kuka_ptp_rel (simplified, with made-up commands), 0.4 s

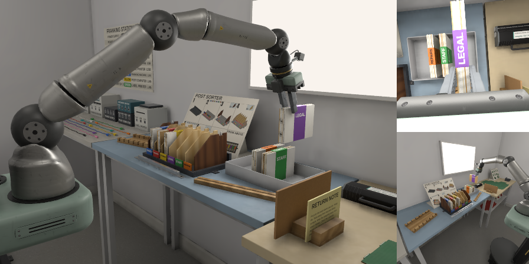R joints 20 47 8 53 1 59 -18, 760 -184 1080, 37 1 -93, 3 -100 0, 23. Torso joints 526. Base. Camera -140 -875 1238, 59 78 -21, 80 -61 0

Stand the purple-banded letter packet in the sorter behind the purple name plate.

PTP_REL {A1 -6.70, A2 -9.11, A3 -0.84, A4 12.25, A5 -1.36, A6 -3.80, A7 7.57}
GRIP(0.1)
